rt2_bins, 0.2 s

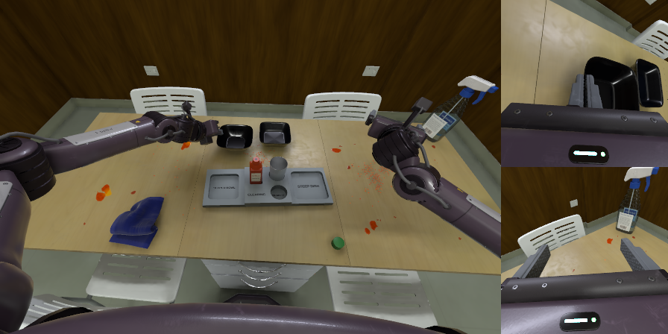R 618 -391 221, 83 -47 -29, -50 -87 0, 110. L 728 152 55, 65 -39 -65, -5 -88 48, 3. Base. Camera 132 3 611, 61 3 -79, 4 -100 0

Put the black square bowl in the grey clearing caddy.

0 128 128 128 128 128 128 0 125 129 156 127 128 130 254 128 128 128
